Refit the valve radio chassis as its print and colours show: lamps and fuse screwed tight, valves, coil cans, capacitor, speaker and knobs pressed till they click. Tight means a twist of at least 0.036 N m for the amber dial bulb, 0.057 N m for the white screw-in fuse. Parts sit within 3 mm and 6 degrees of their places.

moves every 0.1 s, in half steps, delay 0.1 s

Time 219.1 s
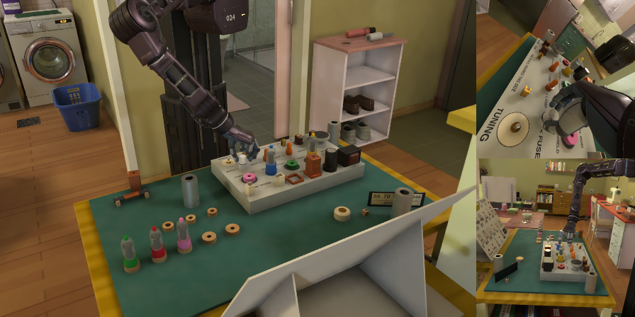C530 R498641498501600500595499532023t513520604i520556605m506557605r492536547l482535543e437544490

R497500500499394502500
R500498503502394501500i500502500m500501500r500500501l500500501
R503498503502394501500r500500501
R503498503500396500500r500500502l500500501
R502500504499398502500r500498505l501498503e577510491
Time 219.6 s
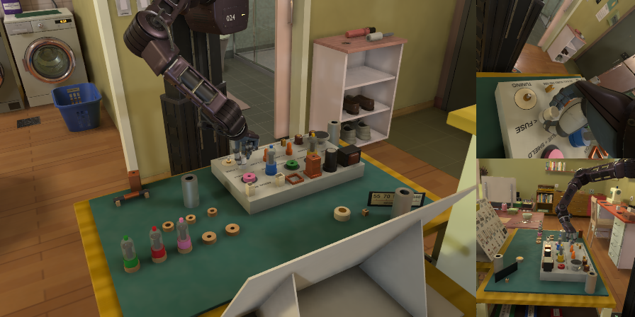C530 R498641498501600500531500595024t513520604i520557605m506558605r492536549l481535544e448551488

R500500503499394502500i500501500l500499503
R500498503499396502500r500500503l500499502e583498496
R500498503499394502500r500500502l500500501
R500498503499396502500m500501500r500500502l500500501e571492501
R499500504499394502500
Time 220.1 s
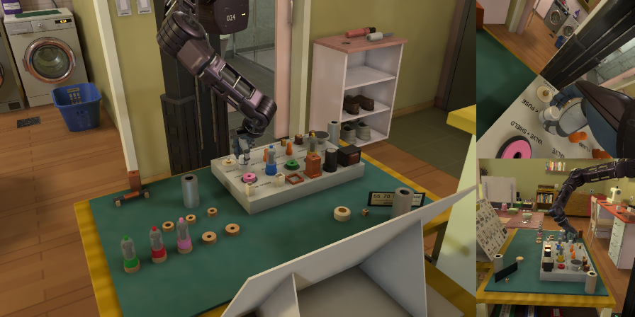C530 R498641498501600500441500581025t513520604i520558605m506558605r492534554l482533548e468551488

R500498503499396502500l500500501
R500498503499396502500l501499502e549488507
R500498503500396500500e552474506
R499500504500396500500e553470508
R499500504499396502500
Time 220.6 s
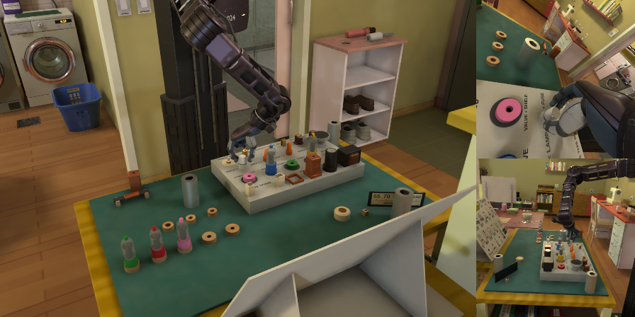C530 R498641498500600501400500501025t513520604i520558605m506559605r492534555l482532550e481547489

R499498502499400502500i500501501
R499498502500434500500
R500498503500474500500
R500500503
hold
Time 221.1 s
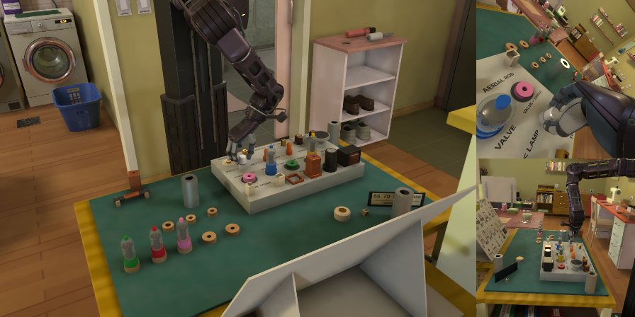C530 R498641498500600501411500453026t513520604i520559606m506559605r492534555l482532550e485545490

hold
hold
R500498503498502499500t500505500i500494500m500496500
R499498502498504499500
R499500502500506500500m500496500
R500500503500512500500t500503499i500497499m499499500
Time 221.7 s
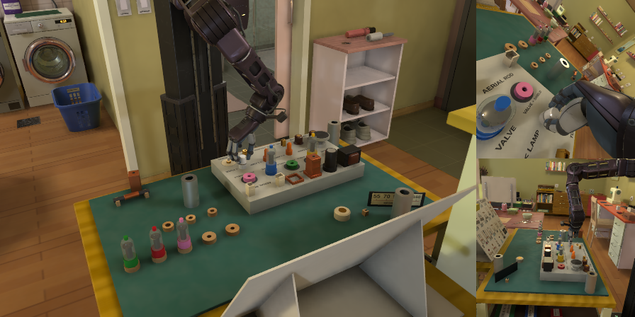C530 R498641498500600500410500456018t513524605i520554606m506556605r492534555l482532550e484545490

R500500503500548500500t501511497i499494498m499496498r500500498l500501499
R500500503500588500500t501516494i499492497m499494497l501500498
R499498502500610500500t502517494i498492497m500493497r500500497e474514494
R499498502500614500500t502518493i498490496m500492497l501500498
R500498503500614500500t502519493r500500498l500500498
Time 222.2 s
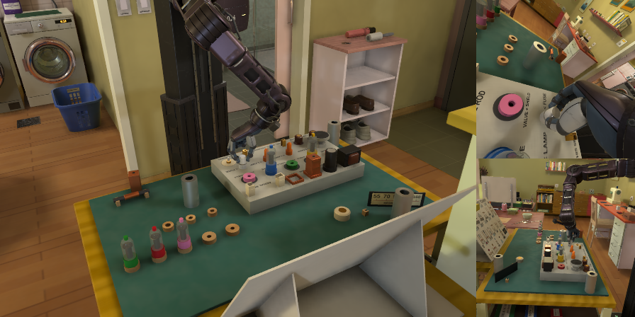C530 R498641498500600500404500527014t513526603i520553605m505554604r492534553l483533548e479548489

R500498503500614500500i498489497m500492497r500500498l500500498e447512492
R500498503500614500500r500500498l500500498
R500498503500614500500t502518494i499490497r500500498l500500498e433504494
R502498504500612497500t501513496i499492497m500494498r500500498
R502498504500614497500t501512496i499493497m500495498r500500498l500501498e417496497
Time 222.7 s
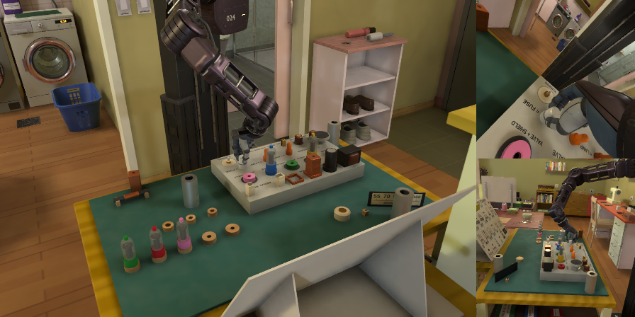C530 R498641498500600500473500596014t513527604i521553605m505554604r492534550l482533545e463550487

R500498503500614500500t500508497i499495498m500497499r500501498
R502498504500614500500t500507498
R503498503500614500500t500509498l500501499
R502498501498614499500t501514496i498492498m500495498r499501499
R502498501498614499500t501516495m499494498
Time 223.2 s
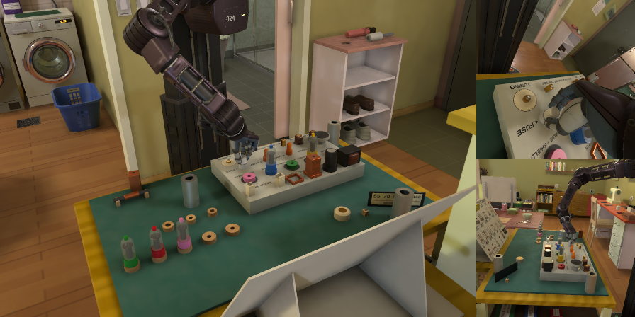C530 R497641498499600500569501573015t513526604i521553605m505554604r492535548l482534543e441548489

R502500501500610500500t501518494i498490497m499492497l500501500e461472507
R504498501501596498500r500501499
R504498501500580497500t501515495i498491497m500493498e516468490
R504498501500570497500t501513496i498492498m500495499
R504498498499580502500t501512496i499494498m500497499
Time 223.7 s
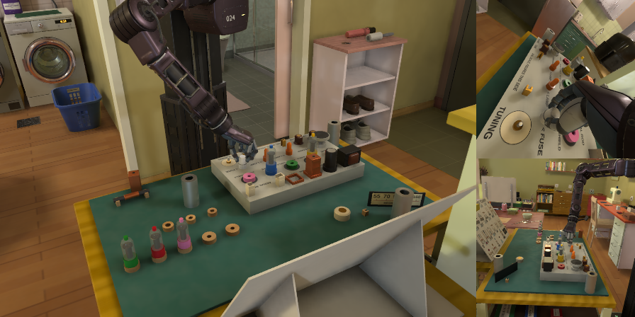C530 R497641498501600500600499500014t513526604i520552605m505553605r492536547l482535543e439542489

R506498499499596502500t500510497i499495499
R503500500499580502500t500508498i499497499m501499500e521514497
R501500498500540500500t500506499m501500500r500500501
Rt500505499i499497499l500499501
Rt500504499i500498500r500499502l500499502
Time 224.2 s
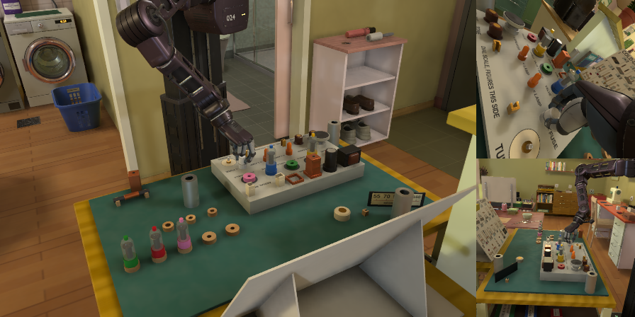C530 R498641498500600501587500451016t512524605i520552605m505554605r492536547l482535543e442544488

Ri500499500
Rt500502500m499500500l501500500
R502500501499496502500t500499500i499500500m499500500r500501499l500501499
R500500500499468502500t500498500i500502500m500502500e476500507
R500500500500428500500t500496500i500504500m501505500
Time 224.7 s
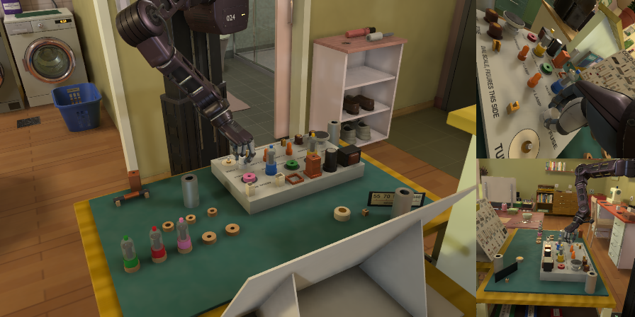C530 R498641498499600500591501458018t513522605i520553606m505554605r492536548l481535544e440544489

R500498500500400497500m501504500
R502498501500388497500i500504500
R502500501500388500500r500499503l500500501
R499500502499392502500l501498504e496538507
R499498502499396502500r500498505l500499503
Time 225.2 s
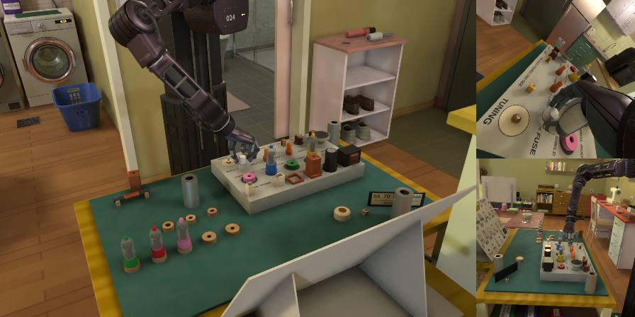C530 R498641498501600500588499548026t513520605i520558606m506558605r492535550l481535545e437546490

R496500502499392502500r500500503l501498505
R502498504500392500500r500500503
R503498503502392501500r500500502e580514488
R503498503500390503500
R503498503499388502500r500500501l500500501
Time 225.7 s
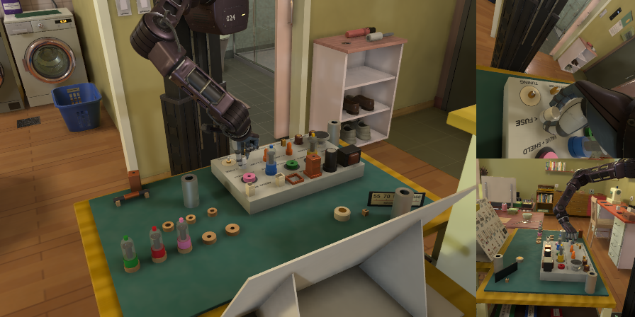C530 R497641498501600500510500600026t513519605i520558606m506558605r492534554l482533549e453552488

R502498504500390500500r500500501e582502498
R500498503500390500500e581492499
R500498503499392502500r500499501
R502498504499390502500e563490505
R499498504499390502500
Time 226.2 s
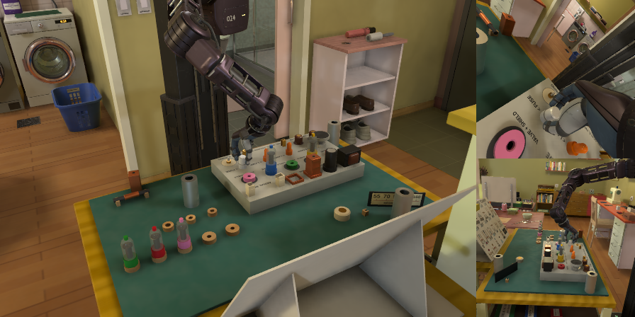C530 R498641498501600501423500563026t513519605i520558606m506558605r492534555l482533550e472551488

R499498504499390502500e552480506
R500498503499392502500e558474508
R500498503500390500500
R500498503500416500500e527482504
R500500503500456500500
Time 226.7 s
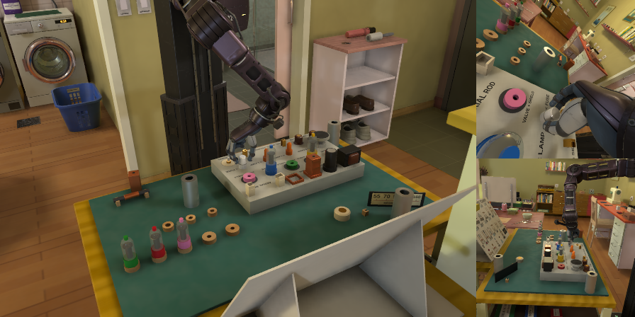C530 R498641498500600501403500475026t513519605i520558606m506558605r492534556l482533550e483546490

R499500502
hold
hold
R500498503498504499500t500506500i500495500m500495501
Rm500495501
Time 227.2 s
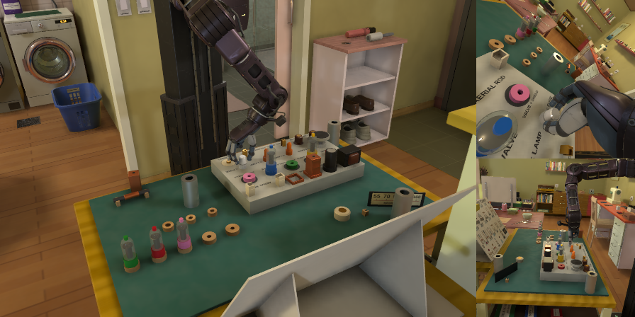C530 R498641498500600500404500470025t513520605i520558606m506558605r492534556l482533550e483546490

R500500503500504500500t500503500i500498500m500499500
R500500503500512500500t501510497i499494498m499496498r500500499l500500499
R500500503500548500500t500502499i500499499m499498499r500501500l501500500
R500500503500586500500t500502500i500499500m500498500r500501500
R499498502500606500500t500504499i500498499e467512493
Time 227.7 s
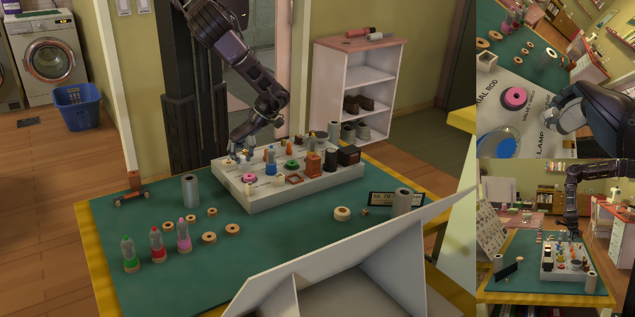C530 R498641498500600500400500503017t513524604i520554605m505555605r492534555l483533550e481547489

R499498502500608500500t501510497i499494498m500496498r500500498l500500498
R500500503500610500500t502516495i499492498m500493497
R500500503500610500500t502513496i499494498m500494497e447510492
R500498503500608500500r500500498l500500498
R500498503500608500500t501511497r500500498
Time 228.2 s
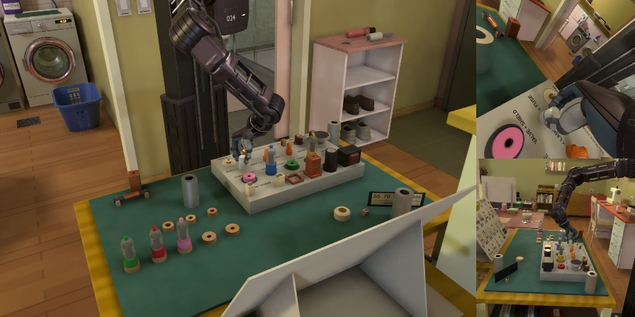C530 R498641498500600500447500585015t513526604i520553605m506554605r492534553l482533548e469550488

R500498503501610498500i499494499m499495498r500500498l501500498e423500496
R500498503501608498500
R500498503500610500500r500500498l500500498
R500500503500608500500
R502500501498610499500t501509498i499495499m500496499r500500498l500500498
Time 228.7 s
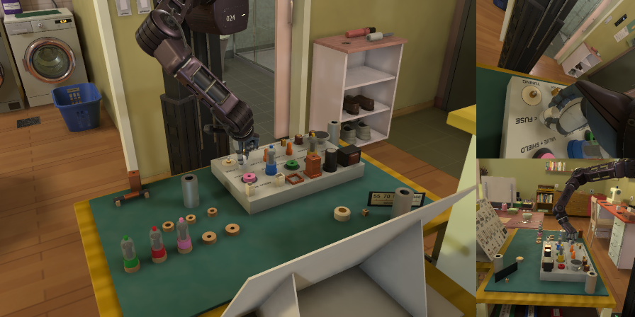C530 R497641498500600500541500591015t513526604i520553605m505554605r492534550l482533545e448550488

R502498501498608499500t501507498i499496499m500497499r500500498l500501498
R502498501500610500500t501506499i499497499r499501498l500501499e444480511
R502500501500606500500t500505499m500498499
R503500503501600498500t500503499i499498499m500499499r499501500l500501501
R504498501500590497500m500499500r500500502l500500502e515474491
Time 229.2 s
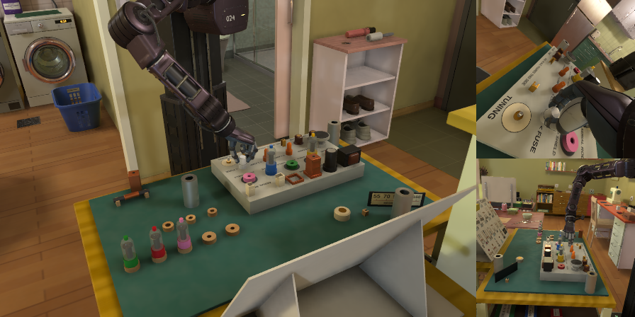C530 R497641498500600500598500520016t513525605i520553605m505554605r491535548l482534544e438543489

R503498500498592499500e504496498
R500500500499598502500t501509498i500498500m500498500
R500500503500586503500t501513497i500495499m500496499r500501499l500500499e522512495
R502500501499548502500t501513497i499494498m500495498
Rt502511497i499493498r500501498l500501498
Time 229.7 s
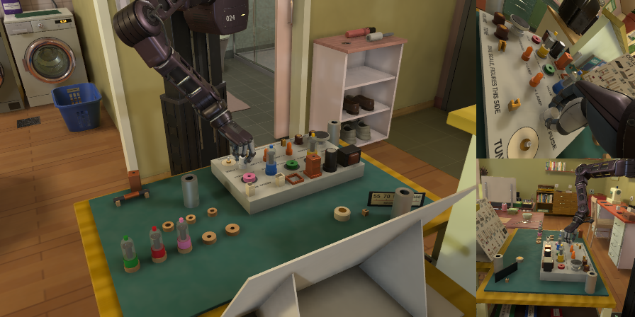C530 R497641498500600500587500451015t511525604i520553605m505553605r492535549l482534545e441544488

Rt502507499i499496499m500497499r500501498
Rt502504499i500498500m500499500r500500499
Rr500500501l501500501
Rr500499502l501499502
R503502500t501504499i499498499m500499499r500499503
Rt501503499l500499502
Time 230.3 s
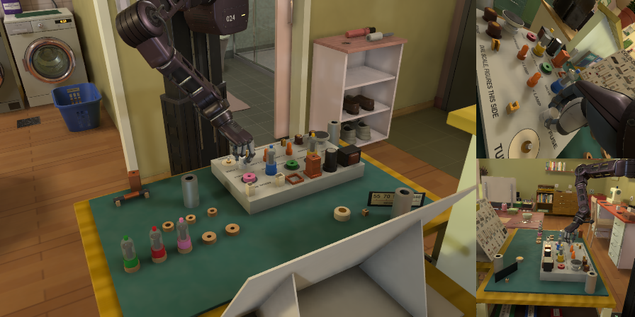C530 R498641498500600500587500451016t512524605i520553606m505553605r492535549l482534545e442544488

Rr500499502l500499502
Rt501506499
Rt502510498i500496499m500498500
Rm500497499r500501499l500501499
R502500501500498500500t501503500i500498500m500499500r500500499l500500499
R503500500500492500500t500498500i499501500m500501500
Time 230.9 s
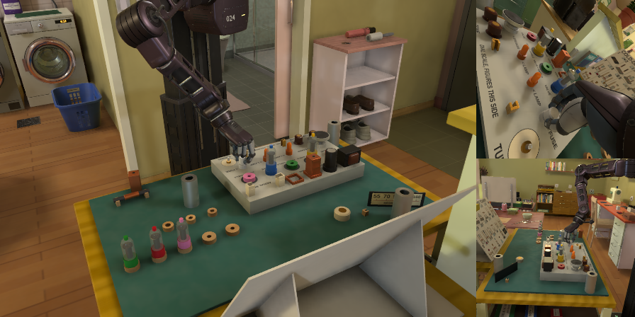C530 R498641498500600500587500451016t512524605i520552605m505552605r492535551l482534546e442544488

R503502500500458500500t500496500i499503500m500504500e481496505
R502500501500418500500t500496500i500504500r500500501l500500501
R502498501500392500500
R502498501500386500500i500503500m500502500
R499500502500386500500t500500499i500502500m500502500r500500502l500500501
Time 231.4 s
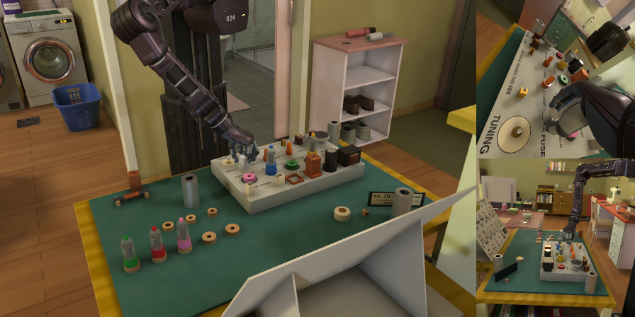C530 R498642498501600500598499518024t512519605i520557605m505556605r492534552l482533547e438543489

R497500500499388502500i500502500l500500501e498544509
R497498503499388502500t500501500l501499502
R500498503500388500500r500500502
R505498504502390501500l501500501e578516487
R505498504502388501500m500501501l500500501
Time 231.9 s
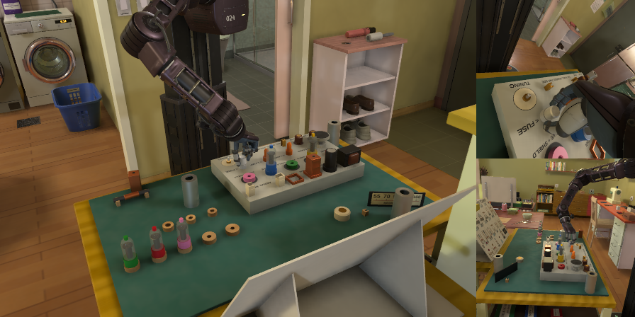C530 R497642498501600500537500593025t512520605i520558605m505558605r492534554l482532549e447552489

R505498504500388500500r500500501
R502498504500392500500l500500501e586500496
R502498504499428502500
hold
hold
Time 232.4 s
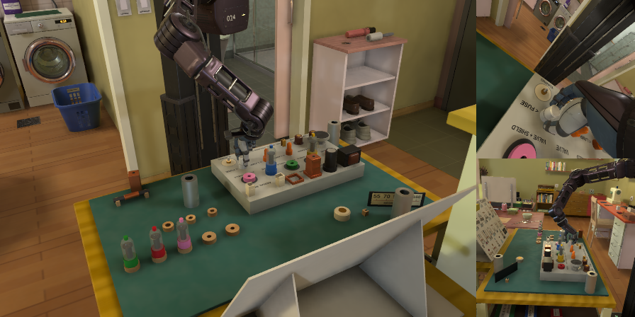C530 R498642498501600500467500594026t513520605i520558605m505559606r492534555l482533550e463552488

R499498502500500500500
hold
hold
hold
R500498503
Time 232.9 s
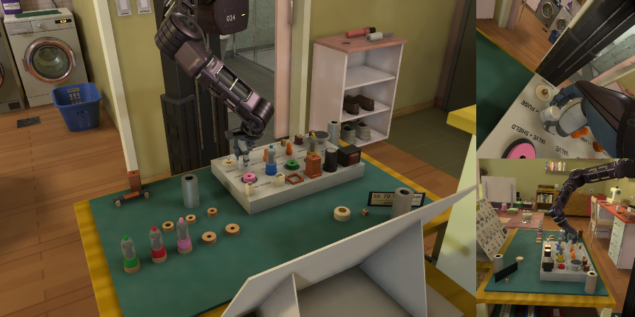C530 R498642498501600500467500594026t513520605i520558605m505559606r492534555l482533550e463552488

hold
Re487514503
Re479526506
Re478530508
Re480528509
Rt500503500i500498500m500497500e482528509
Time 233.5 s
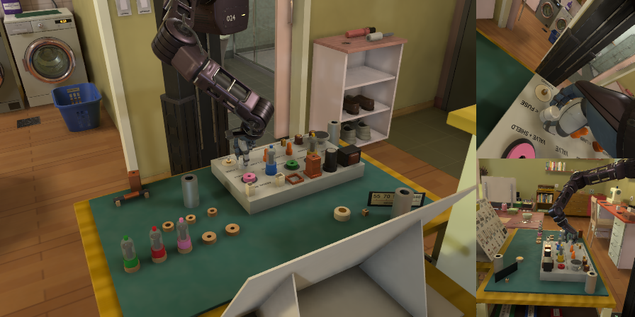C530 R498642498500600500467500594026t513520605i520558605m505559606r492534555l482533550e459557489

R500500503500502500500t500506500i500495500m500494500
R500500503500504500500
R502498501500504500500t500502500i500499500m500499500
R502498501500506500500t501510497i499496499m500495498r500500499l500500499
R502498501500536500500t502518493i499492497m500492495r500500497l501500498
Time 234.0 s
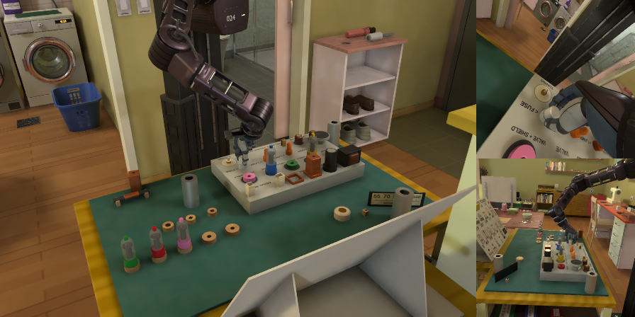C530 R498642498500600500469500595018t513524605i520556606m505555606r492534555l482533550e457559490

R502500501500576500500t502518493i499490497m500491496
R500500503500602500500t502519493i499488496m499490496l501500498
R500498503500612500500t502521492i498487496m499489496r500500498l501500498
R500498503500612500500t502523491i497486496m499489496r500500498
R500498503500612500500t502522491i497488496m500491496r500500498l500500498
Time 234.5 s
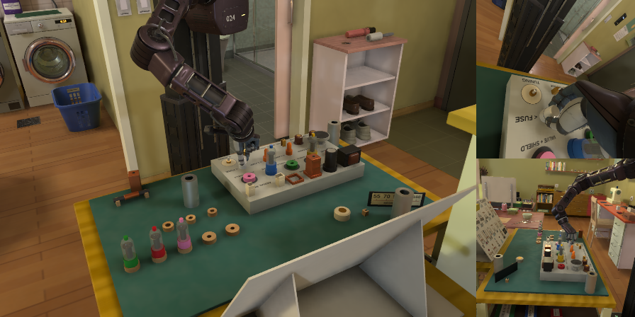C530 R498642498500600500542500591013t513527604i521554605m505552604r492534552l483533547e440557492

R500498503500600500500t503520493i498489497m500492497r500500498l500500498
R502498501500584500500t504517494i499491497m500493497r500500498
R503500500500574500500t506512496i499494498m500495498r500500498l500500498e477474502
R502500501498564499500t507506498i498497499m500498499r500500498l500501499
R502498501498548499500t508505499m500499500r499501499
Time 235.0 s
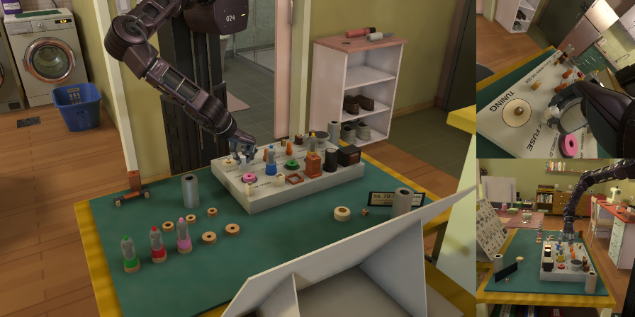C530 R497642497499600500594501534013t508527603i521554605m505552604r492534549l483533544e430551494

R502498507501536498500i498495499
R502498507502532501500t507511497i499493498m500498500l500501500
R502498507502532501500t507515496i499492498m500495498r500501499
R501500506500534500500l500501499
R501500506500534500500t508514496i499493498
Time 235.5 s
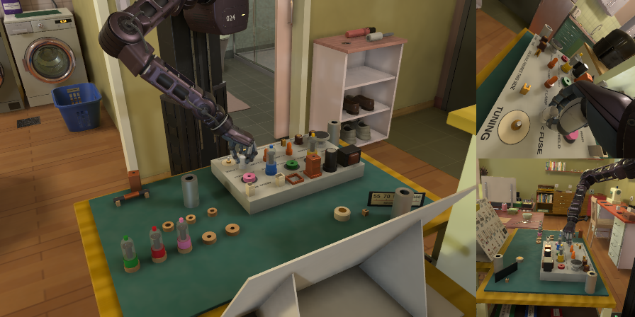C530 R497642497500600500600500503013t509526604i520554605m505551604r491535548l482534544e426553496

R501500506499544502500t510512497i499494498m500497499r500501499l500501499
R502500507499564502500t510508498i499495498m500498499
R503498505500584500500t509505499i499497499m500500499
R505498504500598500500t508505499i499498499m501500500r500500501l500500501
R506500502498604499500m500499500
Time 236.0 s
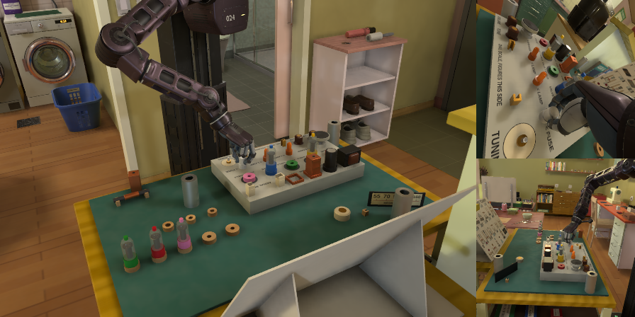C530 R497642498499600500588501452014t508525604i520553605m505552604r492536547l482535543e421562502

R504500501498574499500t509511497i499497499m500497499
R503500500500534500500t508516495i499496499m499494497
Rt506518494i499495499m500493497r500500499l501500499
Rt504520494m500492497
R501500498499502502500t504521492i500494498m500491496e504496495
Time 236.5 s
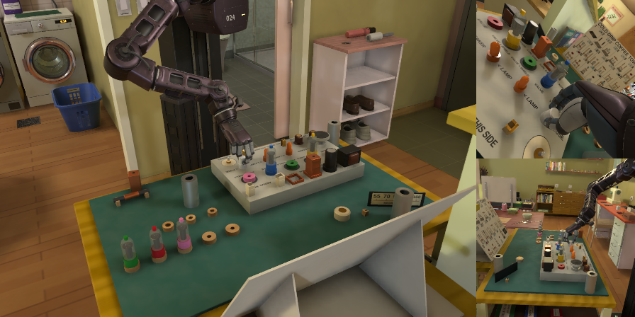C530 R498642498501600501561500421015t514525604i519552605m505552605r492536548l482535543e423569505

Rt503521493e511488486
Rt503518494i499495498m499491496e516480477
Rt503517495i499496499m499492497e522476474
Rt503516495i499497499m500493497e523476475
Rt503515495e522476477
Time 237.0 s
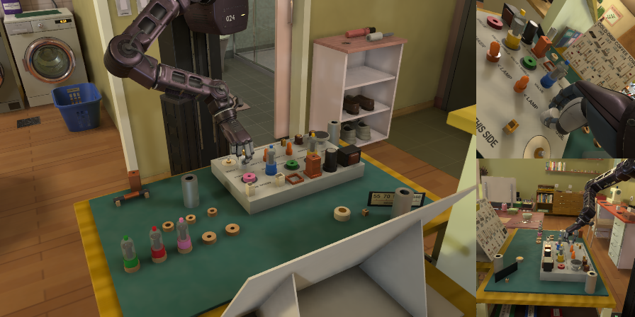C530 R498641498501600500561500421014t513525605i519552604m504552605r492536547l482535543e427564500

Ri500497499e523476478
Rt503514496e524478481
Re524478481
Rt502516495e525480482
Re526476480
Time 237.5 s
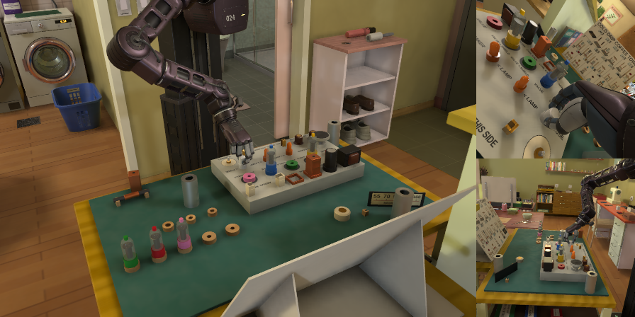C530 R498641498501600500561500421015t514525605i520552604m505553605r492536547l482535543e432558495

Re528478482
Re528482484
R503500497499502502500
R503500497499514502500
R501500498499542502500
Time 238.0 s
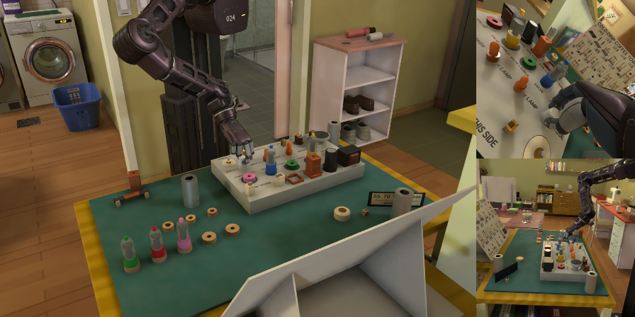C530 R498641498501600500560500420015t514525605i520552604m505553605r492536547l482535543e437555492

R501500498499560502500
R501500498500552503500
R501500498500536503500t505515495i499498500m499491496e529508496
R501500498499526502500
R504502501499524502500e540494489
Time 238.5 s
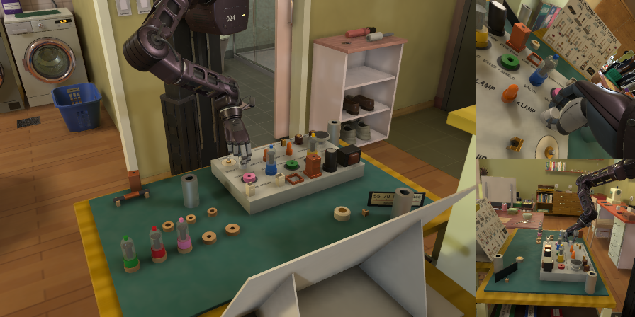C530 R498641498501600501526501404015t510525604i520553605m505553605r492536547l482535543e444559492

R506504505500524503500e581468476
R503502500500524503500t507514496e604450474
R500500497500530503500t507514496i499496499m500488496e604452484
R500500497499552504500t507517495i499495499m500488495e613458494
R500500497497562503500t507517494i499495498e601470503
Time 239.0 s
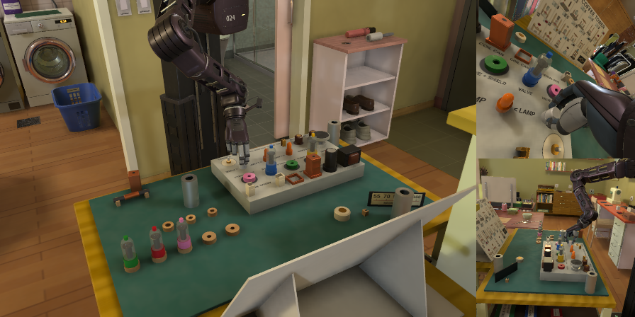C530 R498642498501600501503501400015t511526604i520553605m505554605r492536547l482535543e467550487

R503498497497542503500
Rt507515495i500497499m499490496
hold
hold
R501498498499500502500t505511497i499498499m500493497
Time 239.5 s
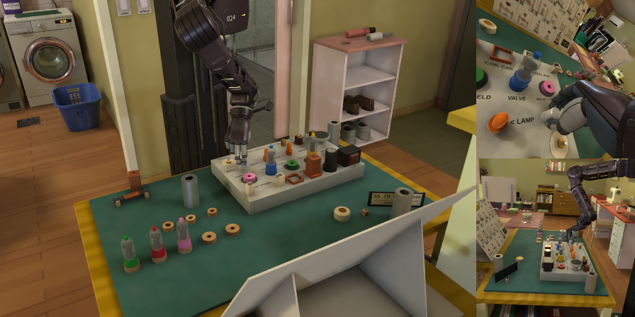C530 R498642498500600500479501402014t512525604i520552605m505553605r492536547l482535543e474548488

R501500498499490502500t501503500i499499500m500499500
R500500500500456500500t499499500i500501500m500502500e458504494
R502500501500420500500t499497500i500504500m500504500e411510492
R499500502500400500500t499497500i500504500m500505500e379510496
R497500500497396500500e370504504
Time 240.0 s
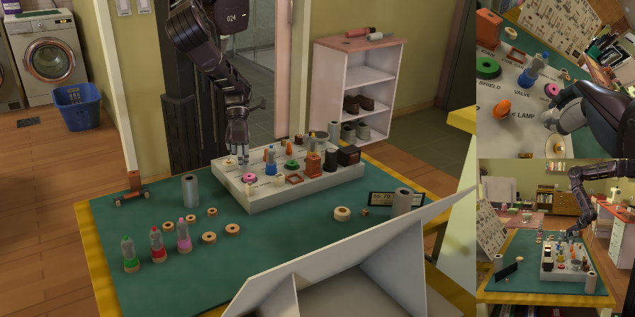C530 R498642498500600501516501401020t511522605i520554605m505556605r492536547l482535543e460549487

R499498502498394499500m500502500e366498515
R499498502498394499500t500499500i500501500r500499501l500499501e388490520
R498498499498392499500t501499499i500502500r500499504
R500498497498394499500r500499503l500498504
R501500498498394499500t501499500r500499506l500499503
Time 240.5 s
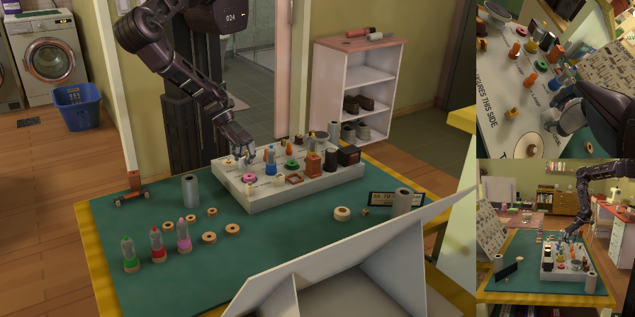C530 R498642498500600500589500455025t511520604i520557605m505558605r492535549l482534544e437546490

R501500498500394500500t501500500
R503500500500394500500l500500504
R504498501500402500500t501500500r500500502e517506496
R500498503500438500500i500501500
hold
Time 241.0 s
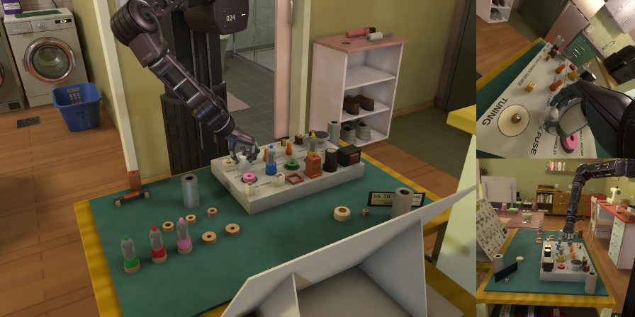C530 R498642498501600499591500542025t512520604i520558605m505558605r492534555l482533549e439545489

R500498503502496501500
hold
R503500503500500500500
hold
hold
